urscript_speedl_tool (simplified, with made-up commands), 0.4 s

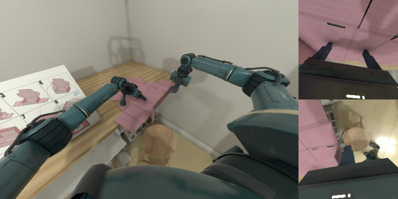R 171 397 529, -14 99 4, 82 14 -56, 0. L -71 424 508, 35 79 50, -82 0 57, 96. Base. Head -25 42. Camera 1242, 0 67 74, 100 0 0

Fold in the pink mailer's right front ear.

right: speedl(in_tool([0.107, -0.061, 0.031, -0.02, 0.29, 0.01]), a=5)
right: rq_move(255)
left: speedl(in_tool([0.000, 0.000, 0.000, 0.00, 0.00, 0.00]), a=5)
left: rq_move(32)
set_base([0.000, 0.000, 0.000])
set_head([0.00, 0.00])
